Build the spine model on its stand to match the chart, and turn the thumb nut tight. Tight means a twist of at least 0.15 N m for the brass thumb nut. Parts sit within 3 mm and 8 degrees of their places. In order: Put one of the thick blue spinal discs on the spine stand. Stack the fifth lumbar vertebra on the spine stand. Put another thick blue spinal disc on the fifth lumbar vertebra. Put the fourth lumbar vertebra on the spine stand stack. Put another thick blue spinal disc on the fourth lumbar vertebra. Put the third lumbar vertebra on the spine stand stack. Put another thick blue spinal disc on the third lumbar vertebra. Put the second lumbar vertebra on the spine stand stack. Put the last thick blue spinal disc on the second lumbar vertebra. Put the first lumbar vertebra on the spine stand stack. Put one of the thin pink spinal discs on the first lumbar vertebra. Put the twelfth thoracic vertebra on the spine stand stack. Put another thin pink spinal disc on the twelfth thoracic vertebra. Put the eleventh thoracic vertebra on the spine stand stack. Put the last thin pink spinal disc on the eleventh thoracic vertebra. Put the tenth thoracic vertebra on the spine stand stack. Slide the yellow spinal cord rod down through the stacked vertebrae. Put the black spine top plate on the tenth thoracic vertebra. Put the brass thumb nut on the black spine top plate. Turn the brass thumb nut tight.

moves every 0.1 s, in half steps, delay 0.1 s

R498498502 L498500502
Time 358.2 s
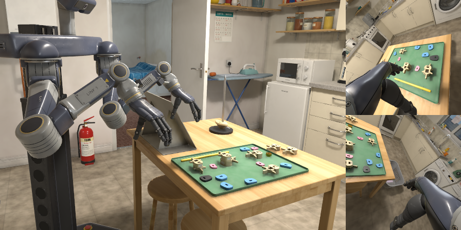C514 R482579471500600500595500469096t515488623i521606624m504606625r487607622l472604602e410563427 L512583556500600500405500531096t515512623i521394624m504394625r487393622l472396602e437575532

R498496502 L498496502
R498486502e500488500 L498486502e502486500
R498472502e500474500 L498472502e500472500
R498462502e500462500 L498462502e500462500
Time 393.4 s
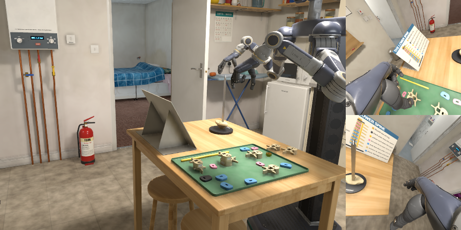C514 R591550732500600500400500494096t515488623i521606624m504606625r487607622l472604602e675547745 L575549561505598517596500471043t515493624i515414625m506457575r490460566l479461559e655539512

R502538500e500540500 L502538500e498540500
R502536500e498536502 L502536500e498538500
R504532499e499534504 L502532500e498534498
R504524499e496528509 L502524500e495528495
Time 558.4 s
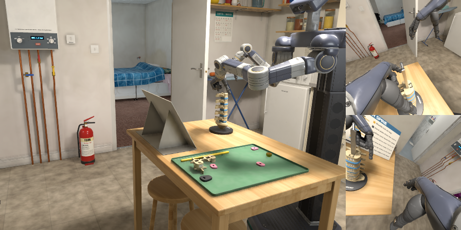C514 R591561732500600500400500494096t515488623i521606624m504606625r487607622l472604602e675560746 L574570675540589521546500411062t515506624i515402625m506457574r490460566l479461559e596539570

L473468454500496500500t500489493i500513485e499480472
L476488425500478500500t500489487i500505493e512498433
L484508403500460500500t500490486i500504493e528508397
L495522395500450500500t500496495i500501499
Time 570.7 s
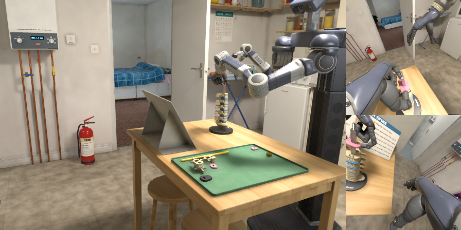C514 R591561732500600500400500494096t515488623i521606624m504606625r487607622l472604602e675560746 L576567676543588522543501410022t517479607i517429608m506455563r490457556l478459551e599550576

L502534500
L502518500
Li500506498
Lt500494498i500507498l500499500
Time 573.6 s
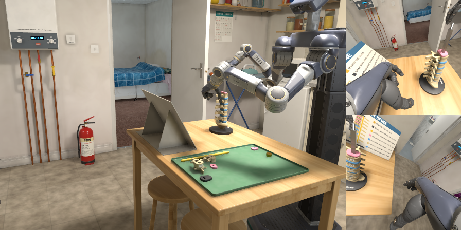C514 R591561732500600500400500494096t515488623i521606624m504606625r487607622l472604602e675560746 L554578631529590533573502432045t515495625i516412626m506457574r490460566l479461560e611560549

L480540390496466501500e557532457
L482542391496466503500e560530463
L484544391496464503500e559528469
L486544391494464501500
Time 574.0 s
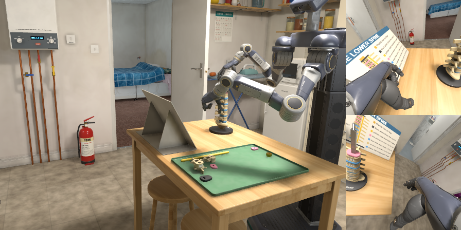C514 R591561732500600500400500494096t515488623i521606624m504606625r487607622l472604602e675560746 L549587607518591538589501454045t515495625i516412626m506457574r490460566l479461560e624567539

L487546393494466501500
L489548392496466501500
L489550392496468501500e545520490
L489552394496470501500e539514491
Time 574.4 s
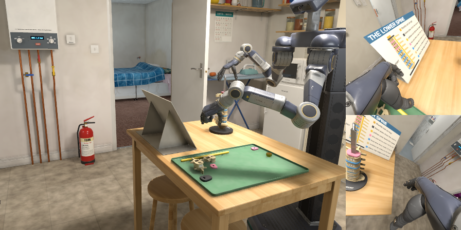C514 R591561732500600500400500494096t515488623i521606624m504606625r487607622l472604602e675560746 L545598582508592539598501479045t515495625i516412626m506457574r490460566l479461560e637573535

L491554396496472501500
L495556403496474499500
L494556414496478499500
L496552436498486500500
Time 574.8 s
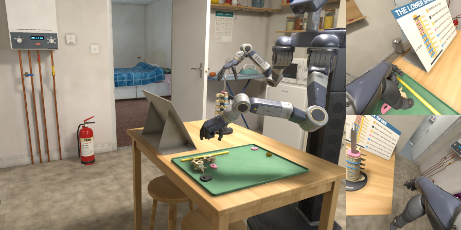C514 R591561732500600500400500494096t515488623i521606624m504606625r487607622l472604602e675560746 L543611560500593537600500500045t515495625i516412626m506457574r490460566l479461560e645577534

L499542462498492500500
L501526482
L501510494
L502500500500500502500
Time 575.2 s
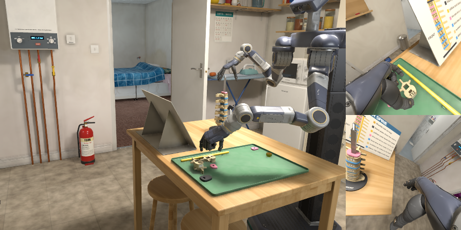C514 R591561732500600500400500494096t515488623i521606624m504606625r487607622l472604602e675560746 L542619552498593536600500505045t515495625i516412626m506457574r490460566l479461560e647578536

hold
hold
L500518500
L498536500e494500503
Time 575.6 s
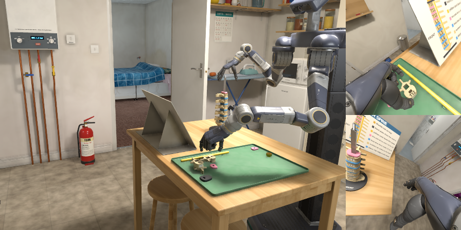C514 R591561732500600500400500494096t515488623i521606624m504606625r487607622l472604602e675560746 L542619552498593536600501505045t515495625i516412626m506457574r490460566l479461560e647579536

L498540502
L500536500
L502528500
L502516500
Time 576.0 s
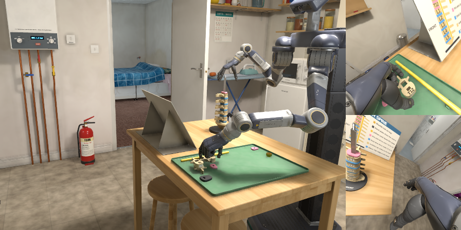C514 R591561732500600500400500494096t515488623i521606624m504606625r487607622l472604602e675560746 L542628553498593536600500505045t515495625i516412626m506457574r490460566l479461560e647579537

L502506500
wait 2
L502500500t500496500i500504500
hold
Lt500496500i500504500
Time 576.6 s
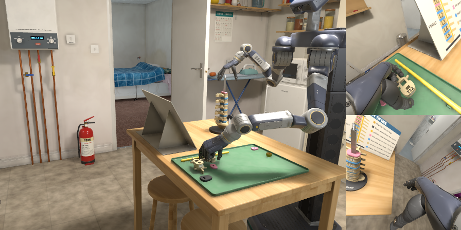C514 R591561732500600500400500494096t515488623i521606624m504606625r487607622l472604602e675560746 L542630553498593536600500505045t515494625i516413626m506457574r490460566l479461560e647580538

Lt500496500i500504500
Li500504500
Lt500497500i500505500
Lt500497500i500505500
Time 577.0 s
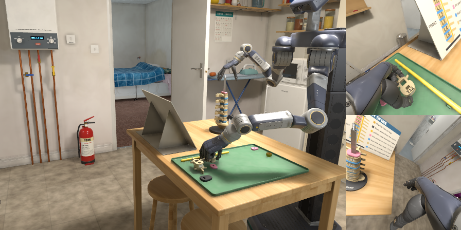C514 R591561732500600500400500494096t515488623i521606624m504606625r487607622l472604602e675560746 L542630553498593536600500505036t515489625i516419626m506457574r490460566l479461560e647580538

Lt500497500
hold
Lt500490499i500509499m500500498r500500497l500500498
Lt501483498i501516497m500500497l501500497
L502496500t501483498i501517497m500500497r500500497
L502476500t501481498i502519497m500500497r500500497l501499497
L503452504t501481497i502518497m500500497r500500497
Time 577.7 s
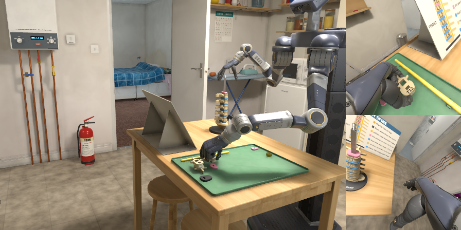C514 R591561732500600500400500494096t515488623i521606624m504606625r487607622l472604602e675560746 L542629553498593536600500505033t515487624i515422625m506457571r490460563l479461557e647580538

L505426517m500500497l500500498
L510408535m500500497r500500497l500500498e499488482
L518402552
L522406567m500500497r500499497l500499498
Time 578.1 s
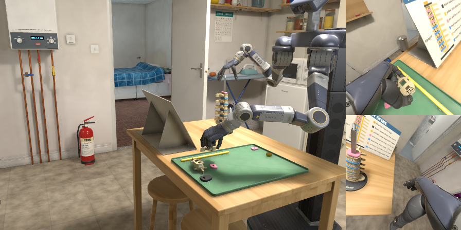C514 R591561732500600500400500494096t515488623i521606624m504606625r487607622l472604602e675560746 L543614557498593536600501505033t515487624i515422625m507456568r490460560l479460555e647578535

L523412579
L524418585m500500497r500499498l500499498
L526422589e469484498
L527424591e459478497
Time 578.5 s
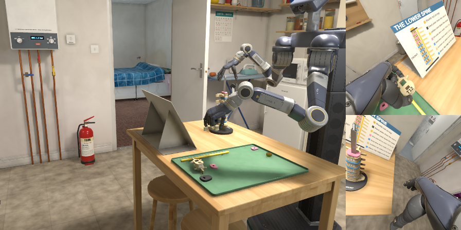C514 R591561732500600500400500494096t515488623i521606624m504606625r487607622l472604602e674560746 L547595573497593536600501505033t515487624i515422625m507456565r490459558l478459552e645577535

L527428593m500499499r500499499l500499499e450476505
L527430593502498500500e441474511
L527432595e432468518
L530434596e427464525
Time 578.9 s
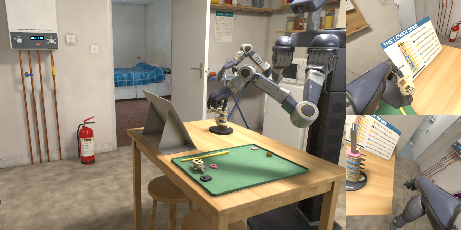C514 R591561732500600500400500495096t515488623i521606624m504606625r487607622l472604602e675560746 L553579594497593536600501506033t515487624i515422625m507456563r490458556l478458551e634572536

L530434598500500500500e421458535
L528436599e419452545
L528438599e421450555
L530440598502498500500e426448564
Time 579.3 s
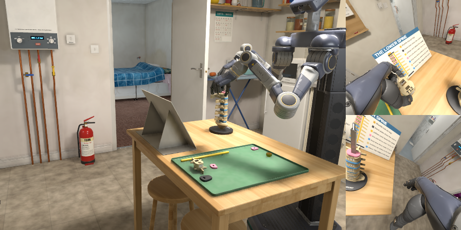C514 R591561732500600500400500494096t515488623i521606624m504606625r487607622l472604602e675560746 L559564616497593535600501506033t515487624i515422625m507456563r490458556l478458551e617563543

L530442600e431444578
L528444601e440444586
L529446602e450442592
L531448602e461442597
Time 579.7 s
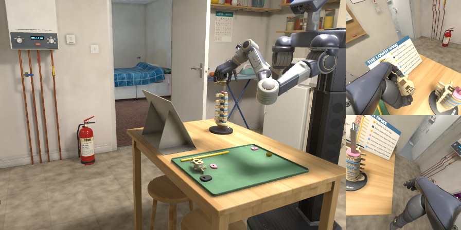C514 R591561732500600500400500494096t515488623i521606624m504606625r487607622l472604602e675560746 L565551639497593536600500508033t515487624i515422625m507456563r490458556l478458551e602551560

L530456596e472446594
L526464587
L518476566
L512488543
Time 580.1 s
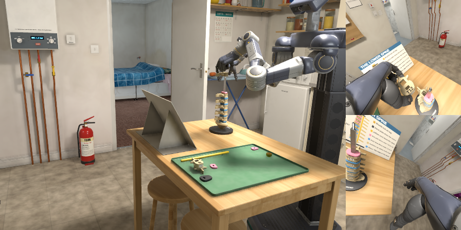C514 R591561733500600500400500495096t515488623i521606624m504606625r487607622l472604602e675560746 L571542661497593536600500508033t515487624i515422625m507456563r490458556l478458551e595539580

L508496519
hold
hold
L502500498500498500500
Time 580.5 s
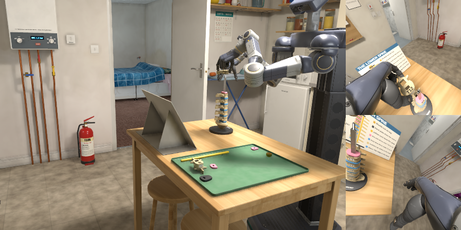C514 R591561732500600500400500494096t515488623i521606624m504606625r487607622l472604602e674560746 L572540667497593536600500507033t515487624i515422625m507456563r490458556l478458551e595537586

hold
hold
L506500509
L508500521
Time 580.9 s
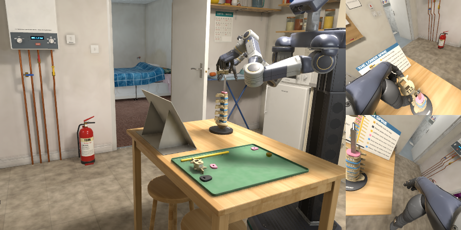C514 R591561732500600500400500494096t515488623i521606624m504606625r487607622l472604602e674560746 L572540667497593536600500508033t515487624i515422625m507456563r490458556l478458551e595537586

L509500525502500498500
L508502523
L505500515
L503500508
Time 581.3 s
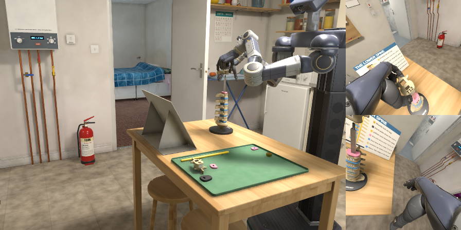C514 R591561733500600500400500494096t515488623i521606624m504606625r487607622l472604602e674560746 L573541673498593536600499508033t515487624i515422625m507456563r490458556l478458551e595536591

L504504499
L504512497
L502516498
L502520498
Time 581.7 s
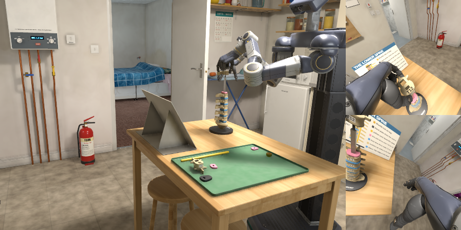C514 R591561732500600500400500494096t515488623i521606624m504606625r487607622l472604602e674560746 L574542674498593536600499508033t515487624i515422625m507456563r490458556l478458551e596537592

L504522497e500506490
L504526497e502512489
L502534498e504522491
L502544498
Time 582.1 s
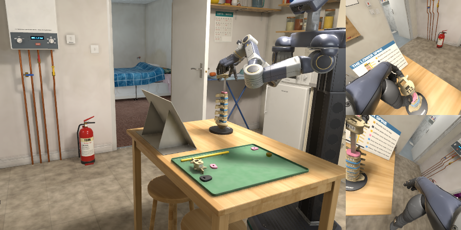C514 R591561732500600500400500495096t515488623i521606624m504606625r487607622l472604602e675560746 L574548674498593536600499508033t515487624i515422625m507456563r490458556l478458551e596540590

L504556497
L504566497
L502562498
L504550499
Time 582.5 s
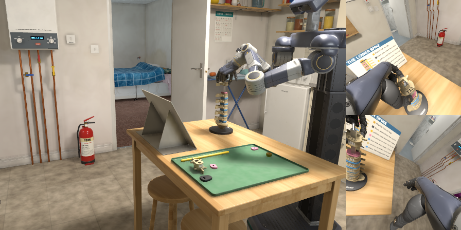C514 R591561732500600500400500494096t515488623i521606624m504606625r487607622l472604602e674560746 L574560674498593536600499508033t515487624i515422625m507456563r490458556l478458551e598548587

L504530499e504512491
L502514498
L502504498
hold
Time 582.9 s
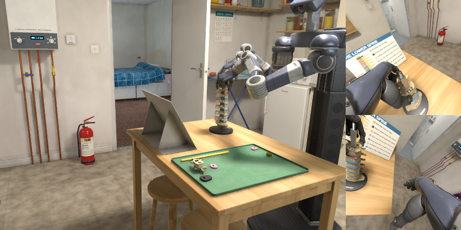C514 R591561732500600500400500494096t515488623i521606624m504606625r487607622l472604602e674560746 L574568674498593536600499508033t515487624i515422625m507456563r490458556l478458551e600552585

hold
L502500498t501483498i501516498r499499500
Lt500492501i500505501m500500501
Lt500505502i499489502m500501505r500501502l501501501
Lt500520500i500477499m500499507r500501503l501502503
Lt500524498i500478498m500499508r500501505l500501504
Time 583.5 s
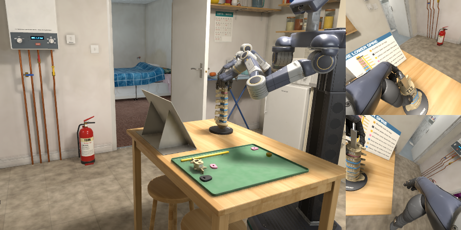C514 R591561732500600500400500494096t515488623i521606624m504606625r487607622l472604602e674560746 L574568674498593536600499508038t515489626i515416627m507456566r490458557l478459551e600552585

Li501484497m500500506r500501504l500502506
Lt500510498i500493498m500501504
Lm500501503r500500502l501501504
Lr500500502
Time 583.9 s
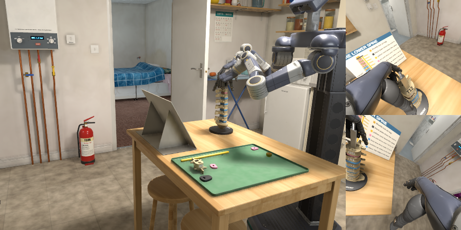C514 R591561732500600500400500494096t515488623i521606624m504606625r487607622l472604602e674560746 L574569674498593536600499508071t515511623i515395624m507456573r490459562l478461558e600552585

L503486495t500491501i500509501r500500504
L502468489t500489501i500512501l500500501
L504458475t500486500i500512501
L501462451t500489496i500512491
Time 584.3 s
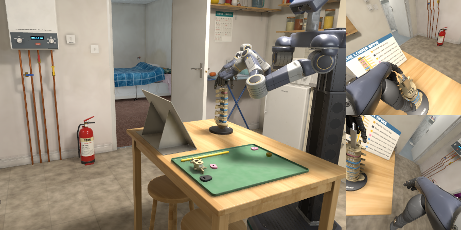C514 R591561732500600500400500494096t515488623i521606624m504606625r487607622l472604602e674560746 L574564672498593536600499508057t515503624i515405625m507456575r490459566l479461559e599551585

L496478423500492500500t500488489i500513485e499502449
L492500400500482500500t501488487i500510489e510518431
L488516388502476500500t500492497i500502502m500500499r500500499l501500499e521532423
L487528386502470500500t500499496i501501496m499500500r500501500l501500500e528538422
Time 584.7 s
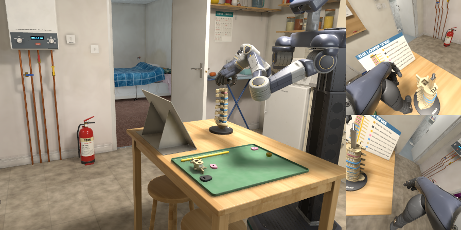C514 R591561732500600500400500494096t515488623i521606624m504606625r487607622l472604602e675560746 L572561654494593536598499517034t516487613i515420613m507456575r490459566l478461560e600552574

L485536387502466500500t500499496i501501498e537540426
L482538389502464502500t500494494i501506496m500500498r500500499l500500499e544540431
L480542390500462502500t500500497i500500497m501500500r500500501l500500501e550540438
L480544390500460502500t500500501i500501499r500499500l500499500e555538443
